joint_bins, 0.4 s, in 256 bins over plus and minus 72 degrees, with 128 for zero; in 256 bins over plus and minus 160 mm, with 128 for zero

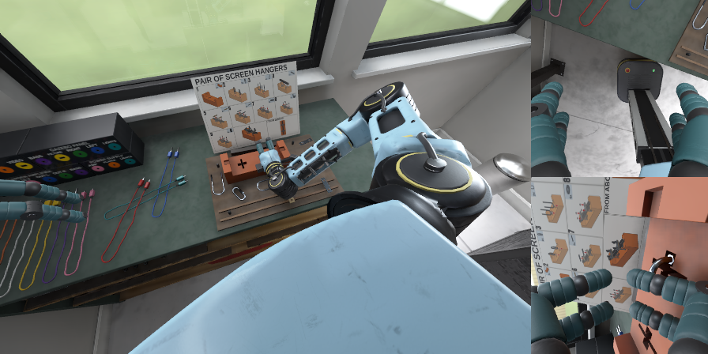R joints 71 60 -125 123 -21 -87 -61, 473 -298 107, 89 -32 -34, -35 2 -94, 12, tips 19 -14 109, 19 14 109, -19 17 109, -19 -14 109. L joints 134 58 -105 121 -59 98 -28, 360 199 379, 0 0 -100, 0 -100 0, 112, tips 19 66 131, 19 -66 131, -19 -66 131, -19 66 131. Torso joints 745. Base. Head -36 58. Camera 108 -40 630, 42 -31 -85, -59 -81 0

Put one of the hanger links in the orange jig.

128 131 127 137 126 122 125 27 128 128 128 128 128 128 128 127 128 128 128 128 128 128 128 128 128 128 128 255 128 128 128 128 128 128 128 128 128 128 128 128 128 128 128 128 128 128
